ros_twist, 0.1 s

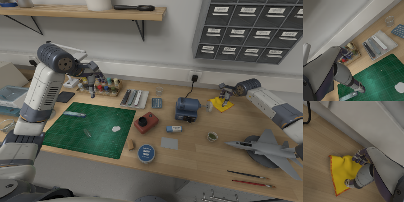R 734 -354 37, 0 0 -100, 100 -9 0, 62, tips 15 8 125, 21 85 126, 4 86 125, -12 86 122, -27 84 110. L 520 346 216, 0 0 -100, -100 0 0, 96, tips 15 12 123, 21 -106 124, 4 -106 125, -13 -107 122, -28 -104 102. Camera 130 14 573, 69 12 -71, 17 -98 0

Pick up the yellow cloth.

right_twist: {linear: {x: 0.003, y: -0.006, z: -0.015}, angular: {x: 0.00, y: 0.00, z: 0.00}}
right_gripper: {position: 0.062}
right_thumb: {thumb_x: 0.000, thumb_y: 0.000, thumb_z: 0.000}
right_index: {index_x: 0.000, index_y: 0.000, index_z: 0.000}
right_middle: {middle_x: 0.000, middle_y: 0.000, middle_z: 0.000}
right_ring: {ring_x: 0.000, ring_y: 0.000, ring_z: 0.000}
right_little: {little_x: 0.000, little_y: 0.000, little_z: 0.000}
left_twist: {linear: {x: 0.000, y: 0.000, z: 0.000}, angular: {x: 0.00, y: 0.00, z: 0.00}}
left_gripper: {position: 0.096}
left_thumb: {thumb_x: 0.000, thumb_y: 0.000, thumb_z: 0.000}
left_index: {index_x: 0.000, index_y: 0.000, index_z: 0.000}
left_middle: {middle_x: 0.000, middle_y: 0.000, middle_z: 0.000}
left_ring: {ring_x: 0.000, ring_y: 0.000, ring_z: 0.000}
left_little: {little_x: 0.000, little_y: 0.000, little_z: 0.000}
